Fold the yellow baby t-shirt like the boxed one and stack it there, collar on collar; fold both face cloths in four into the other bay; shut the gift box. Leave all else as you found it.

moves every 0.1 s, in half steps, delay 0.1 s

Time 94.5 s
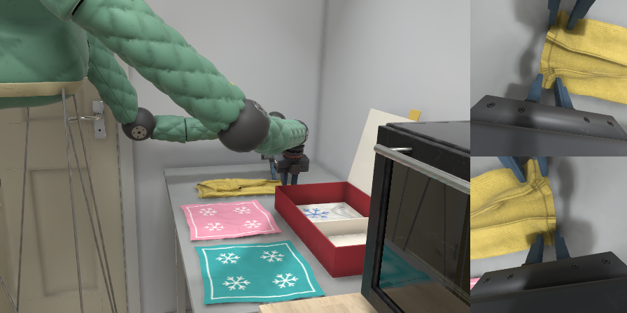C515 R549625596496598517598500521021e503542472 L543624622508595468402501479021e415568608

L499498497499500502497
R497500497500500500497
L499500497500500500497
R499500497500500500497
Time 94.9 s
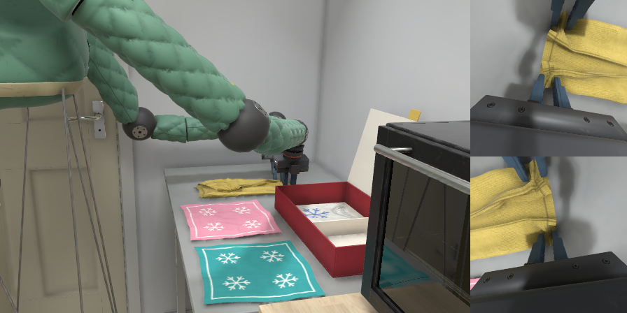C515 R549625596496598517598500521016e503542472 L543624622507594468402500479015e416568608

L497498497500500500497
R499500497500500500497
L497500497500500500497
R497500497500500500497
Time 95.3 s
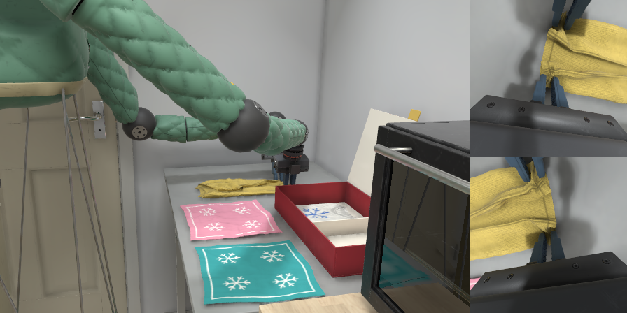C515 R549625596497598517598500521011e503542472 L543624622507594468402500479009e416568608

L498498499502500501497
R499500497500500500497
L499500497500500500500
hold
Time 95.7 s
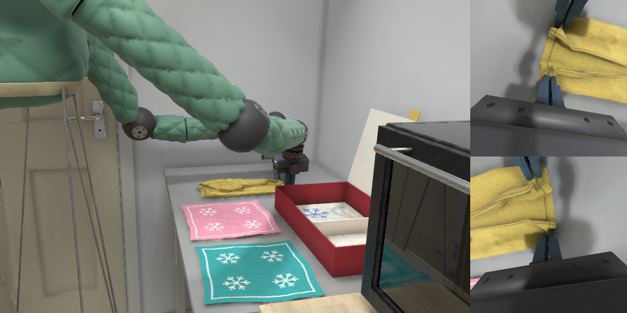C515 R549625596496598517598500521004e502542472 L543624622507595468402500479003e416568608

hold
hold
R499500497500500500508
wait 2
R499500497500500500508
